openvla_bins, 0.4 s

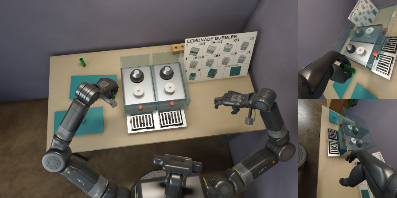R 365 48 1101, 5 39 92, -88 -42 23, 62, tips 15 8 125, 24 85 126, 7 85 125, -10 40 66, -22 39 59. L -177 -20 1095, -3 40 91, -47 80 -37, 14, tips 15 -33 124, 23 -62 125, 6 -62 125, -10 -43 56, -22 -42 51. Base. Camera 1343, 1 -36 -93

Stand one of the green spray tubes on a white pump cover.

128 128 128 128 128 128 166 128 128 128 128 128 128 128 128 128 128 128 128 128 128 128 186 93 134 128 120 109 0 128 128 128 128 128 128 128 128 128 128 128 128 128 128 128 128 128 128
